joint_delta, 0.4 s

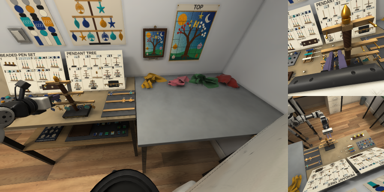R joints -91 78 67 113 91 51 2, 773 212 160, 85 -32 -43, -35 -94 0, 14. Torso joints 463. Base. Camera 246 -37 482, 68 -33 -66, -44 -90 0

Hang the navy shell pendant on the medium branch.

R505499504497506496497486 B500500500
